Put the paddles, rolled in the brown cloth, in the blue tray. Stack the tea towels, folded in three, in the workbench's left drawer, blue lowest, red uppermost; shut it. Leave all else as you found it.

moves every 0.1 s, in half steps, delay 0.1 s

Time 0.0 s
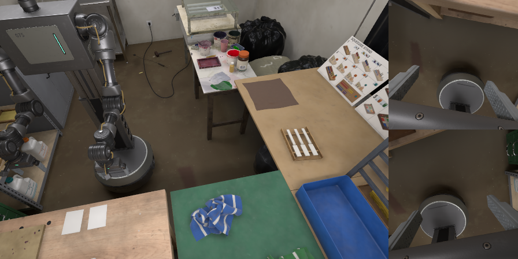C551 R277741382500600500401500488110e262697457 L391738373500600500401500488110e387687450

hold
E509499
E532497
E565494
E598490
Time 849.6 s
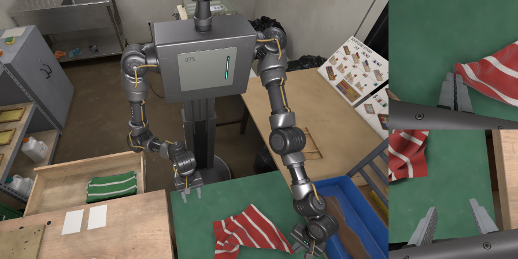C551 R489726336509594467404500472054e428697399 L594744289486598485428500570002e580660365

L482466527493494505500
L477456533491492507500
L474448536491490509500
L471444540488490510500
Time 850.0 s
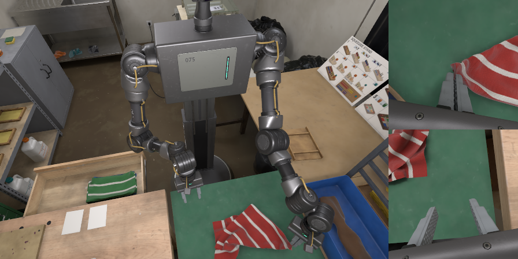C551 R489726336510594467404500472054e428697399 L590736294483596478425502566002e568673376

L471444540488490510500
L472444538488490510500
L470442538488490510500
L470442540488490510500
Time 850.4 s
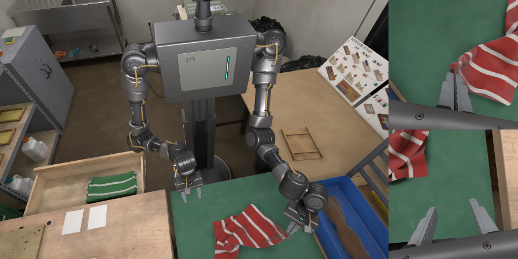C551 R489726336509594467404500472054e428697399 L585725302479593469420502560002e563681385

L470442540488490510500
L471442540488490510500
L471442540488490510500
L467446541488490510500e505524543
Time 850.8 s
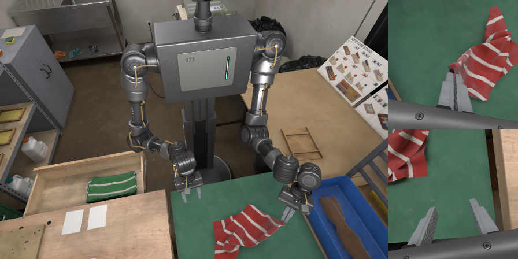C551 R489726336510594467404500472054e428697399 L579712310475588459415501553002e562688395

L459458540489492508500e503524545
L453464541489492506500e496522550
L451466541489492506500e494522552
L451466541489492506500
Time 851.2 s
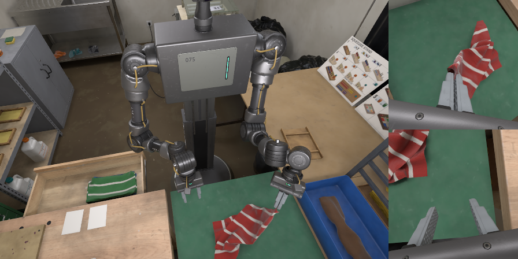C551 R490726336509594467404500472054e428697399 L571702319474582449412501547002e562693405

L453466541489492506500
L453466541489492506500
L453466541489492506500
L453466541489492506500
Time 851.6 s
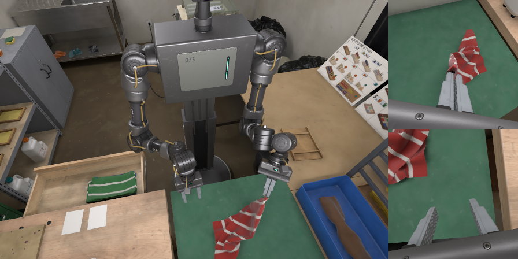C551 R489726336509594467404500472054e428697399 L560695328474576441409501541002e563697416

L453464539489492506500
L458470538491492505500
L462484539
L463494541498498502500
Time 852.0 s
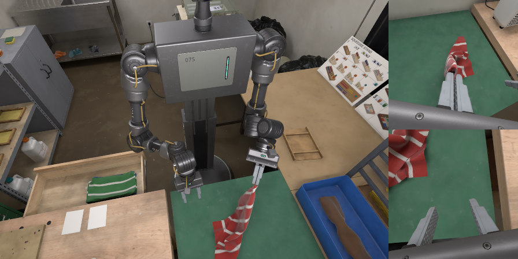C551 R489726336510594467404500472054e428697399 L550688337476571433406501534002e571700427

L464494539
L462496539500498502500
L461496541
L471498532
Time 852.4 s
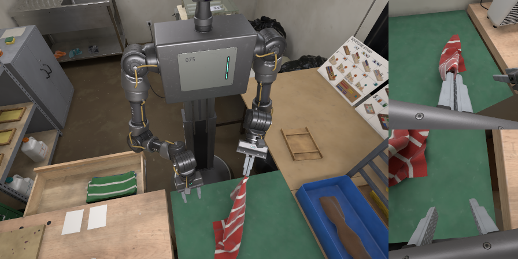C551 R490726336509594467404500472054e428697399 L543687345477570432405500533002e580701433

L485498516500500500500
hold
hold
hold
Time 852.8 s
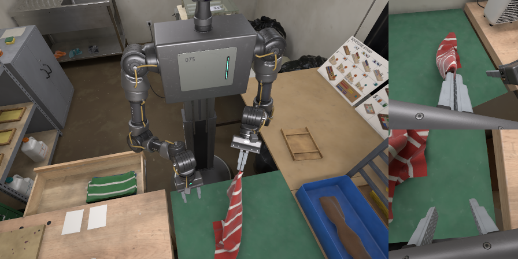C551 R489726336509594467404500472054e428697399 L539686350477570432405500532002e581701436

hold
hold
hold
hold
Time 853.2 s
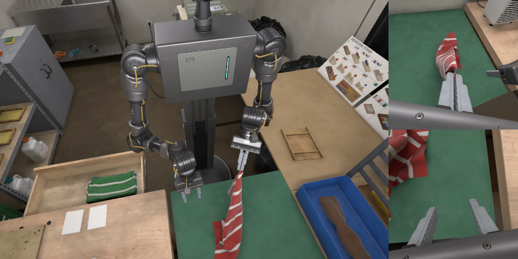C551 R489726336509594467404500472054e428697399 L539686349477570432405500532002e581701436

hold
hold
hold
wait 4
L512514490502502498500
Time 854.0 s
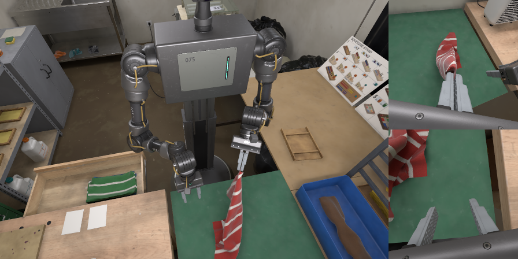C551 R489726336509594467404500472054e428697399 L539686349477570432405500532002e581701436

L521528479506504499500
L526534474507504497500
L529536472507502497500
L528534474507502497500
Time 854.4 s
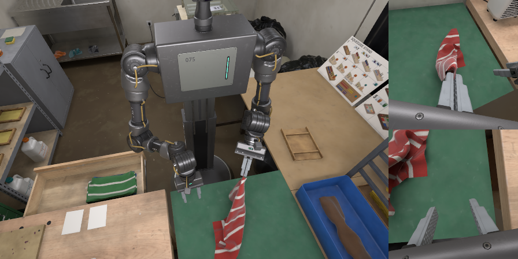C551 R489726336509594467404500472054e428697399 L543692345476573436406500535002e578701435

L528534476507504497500
L532536477509504495500
L532536477511502494500
L534536477511502494500
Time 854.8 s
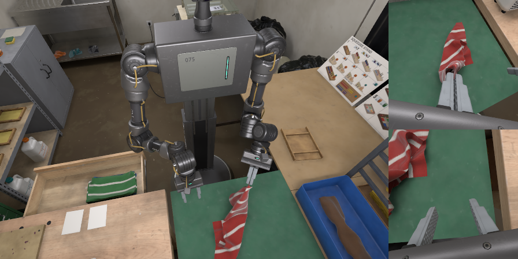C551 R489726336510594467404500472054e428697399 L550701339476578442408500538002e566701431

L534536479511504496500
L534534479511504496500
L532534479511504494500
L534534479511504494500
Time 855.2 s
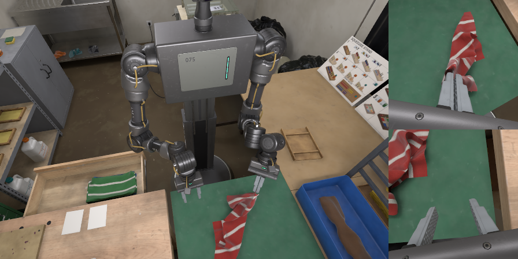C551 R489726336510594467404500472054e428697399 L557708334477583449409500541002e562699425

L534534479511504496500
L534532479509504495500
L534534479509504493500
L529536480511504494500
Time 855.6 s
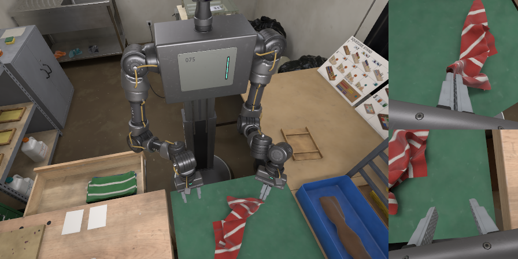C551 R489726336509594467404500472054e428697399 L564715330478587455410500544002e560698420

L525538482511504494500
L523538483511502494500
L523540483511502494500
L525540482509504493500
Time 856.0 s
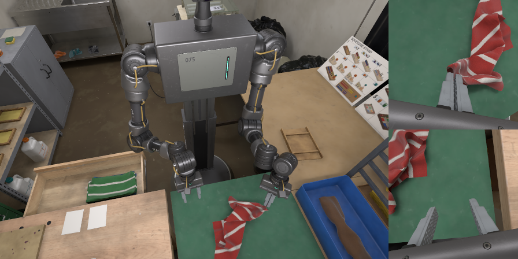C551 R489726336509594467404500472054e428697399 L570724326481592465411500547002e561696412

L523540481509506493500
L523538483511504494500
L523538483511504494500
L523538481509504493500
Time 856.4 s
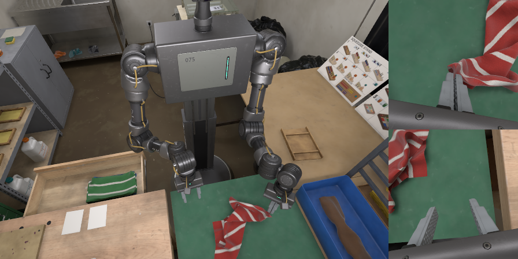C551 R489726336510594467404500472054e428697399 L574732322484595472413500549002e561694408

L523540481511504494500
L523538483511504494500
L523534483509504493500
L514522490
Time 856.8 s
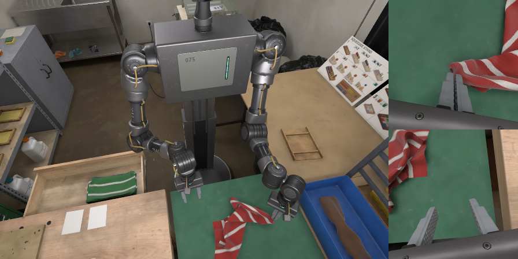C551 R489726336509594467404500472054e428697399 L579741318488597480415500552002e563691401

hold
L500498502500500500500
hold
hold
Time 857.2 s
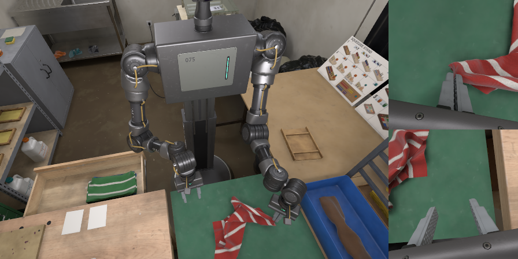C551 R489726336509594467404500472054e428697399 L580742318489598481415500553002e564690398

hold
L498502498
R502500500 L496500497500502500500 B500500503
R506500501500498500500 L492498497 B500500508
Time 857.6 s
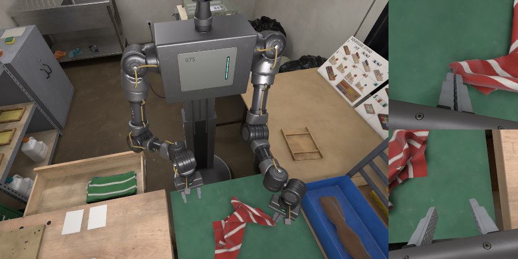C551 R490726336509594467404500472054e428697399 L580743317489598482415500553002e563690398

R512500500500496500500 L491500494500502500500 B500500514
R516500499500496500500 L489500492500502500500 B500500517
R514500499 L487500492500504500500 B500500517
L481500490500504500500e488492488 B500500514
